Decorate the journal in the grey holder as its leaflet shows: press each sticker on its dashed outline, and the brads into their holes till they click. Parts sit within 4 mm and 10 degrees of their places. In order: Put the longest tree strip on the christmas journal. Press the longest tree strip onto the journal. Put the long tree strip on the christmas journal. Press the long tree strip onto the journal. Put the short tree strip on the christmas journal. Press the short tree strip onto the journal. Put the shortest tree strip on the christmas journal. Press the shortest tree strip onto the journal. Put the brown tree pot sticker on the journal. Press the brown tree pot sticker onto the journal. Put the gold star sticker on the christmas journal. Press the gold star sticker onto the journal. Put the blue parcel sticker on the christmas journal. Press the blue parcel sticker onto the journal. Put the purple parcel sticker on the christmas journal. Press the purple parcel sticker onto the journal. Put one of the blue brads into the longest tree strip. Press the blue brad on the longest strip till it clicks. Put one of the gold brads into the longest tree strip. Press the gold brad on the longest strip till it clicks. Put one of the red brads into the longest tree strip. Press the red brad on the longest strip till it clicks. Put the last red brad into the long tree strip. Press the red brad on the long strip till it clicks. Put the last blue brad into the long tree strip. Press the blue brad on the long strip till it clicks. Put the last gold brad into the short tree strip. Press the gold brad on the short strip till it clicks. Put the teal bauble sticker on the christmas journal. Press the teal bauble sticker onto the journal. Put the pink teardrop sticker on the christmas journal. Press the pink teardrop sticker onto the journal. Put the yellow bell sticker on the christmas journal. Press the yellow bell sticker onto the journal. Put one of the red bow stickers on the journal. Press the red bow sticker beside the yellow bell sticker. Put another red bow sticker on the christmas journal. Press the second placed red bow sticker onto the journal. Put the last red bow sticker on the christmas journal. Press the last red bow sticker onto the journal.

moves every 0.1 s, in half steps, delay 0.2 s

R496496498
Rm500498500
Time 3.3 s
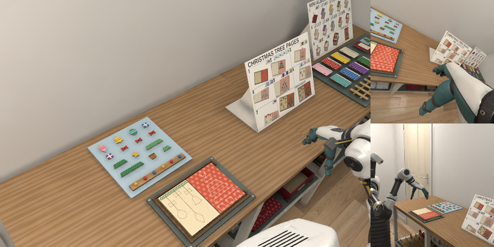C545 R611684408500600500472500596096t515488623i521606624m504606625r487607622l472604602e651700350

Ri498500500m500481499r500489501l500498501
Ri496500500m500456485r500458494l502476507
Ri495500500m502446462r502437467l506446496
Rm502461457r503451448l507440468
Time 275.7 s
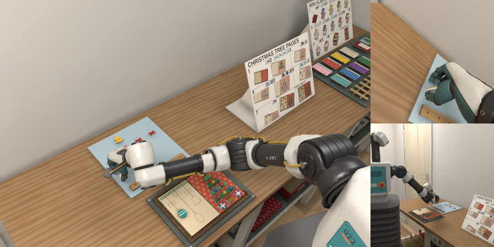C545 R463740423500600500433500575025t515527623i521567625m504569625r488565622l472567609e560697416

Rt499494502i500503501m500499501r500503500l500504500
Rt499491503m500500501
Rt499490503
Rt499494501
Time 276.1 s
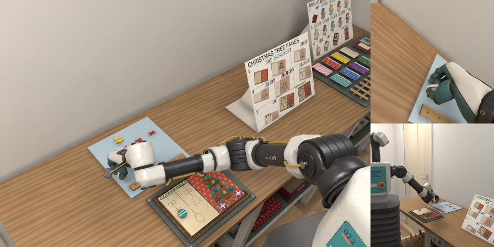C545 R463740423500600500433500575017t516533622i521563624m504567625r488564622l472566610e560697416

hold
hold
hold
Rt500501500
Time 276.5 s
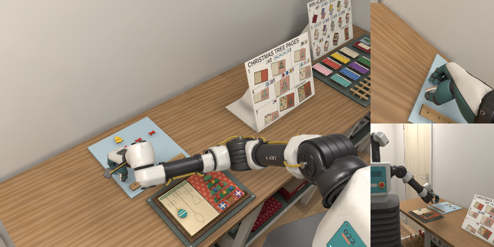C545 R463740423500600500433500575029t514523625i521567626m504567625r488568622l472570609e560697416

Rt500502500
Rt500503499
hold
Rt500502499
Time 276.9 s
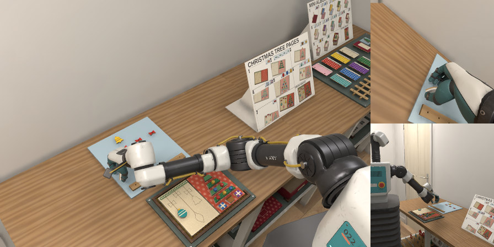C545 R463740423500600500433500575028t515524625i521567626m504567625r488568622l472570609e560697416

hold
hold
Rt501501500
R504498495t500504500i500496500m500495500r500495500l500495500
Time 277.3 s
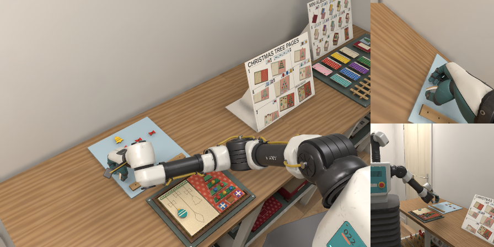C545 R463740423500600500433500575026t515526624i521567626m504567625r488568622l472570609e560697416

R511500488
R521506480
R525512475t500501500m500501500r500495500l501495500
R523516476t501505499i500497499m500500499
R517516482t501508497i500495498m500499499
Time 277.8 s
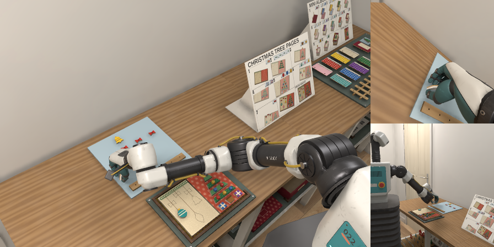C545 R465742421500600500433500575018t515530624i521563626m504562625r488563622l472565609e563698416

R510512489
R505510492t500506498i500496499m500497499r500498500l500498500
Rt500500501i500500501m500499500
R499500498t500497502i500501501
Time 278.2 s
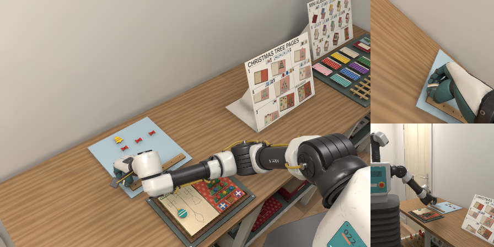C545 R468745418500600500433500575008t516537621i521558624m504562624r488559622l473561610e565700414

R500498500t500498501r500499500l500499500
Rm500499501r500498500l500498500
Rt500499500
Rm500499500
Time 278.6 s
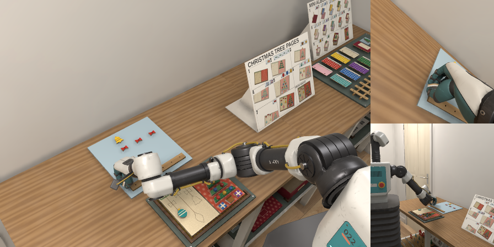C545 R468746418500600500433500575009t516536623i521558625m504561624r488557622l473560610e565701413

Rl500499500
Rt499498501
R502496496
R504496495t500498501
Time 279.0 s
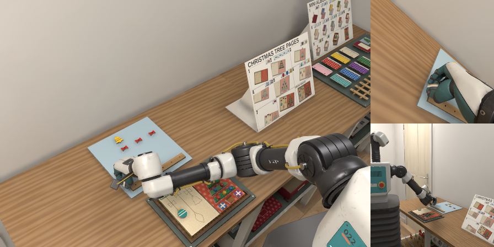C545 R468746418500600500433500575010t516535623i521559625m504560625r488556622l472557610e565701414

R506496494
R505496492r500499500
R505496492
R505496492
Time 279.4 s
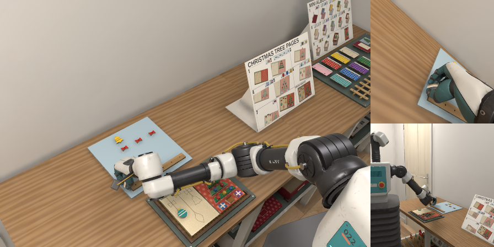C545 R469746417500600500433500575011t516533624i521559625m504560625r488555622l472557610e566701414

R506498494
R506498494
hold
R504496495
